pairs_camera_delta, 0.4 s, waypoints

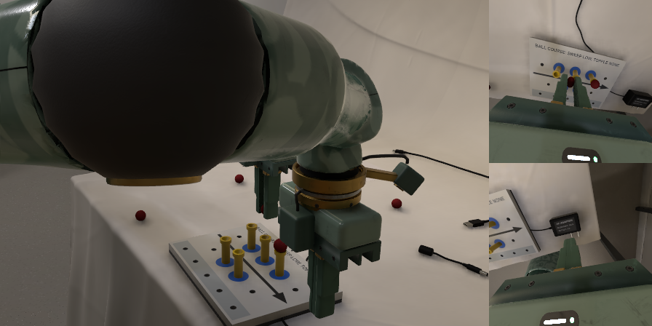R 81 147 548, 0 94 33, 45 30 -84, 0. L 34 67 788, 0 94 35, 45 31 -84, 13. Base. Camera 1168, 0 -94 -34

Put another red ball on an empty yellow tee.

R: position x=+0 y=+0 z=+0 | L: position x=-3 y=+24 z=-10 rotation rx=+0.0 ry=+0.0 rz=-0.4 grip=-3 | base forward=+0 left=+0 turn_left=+0.0
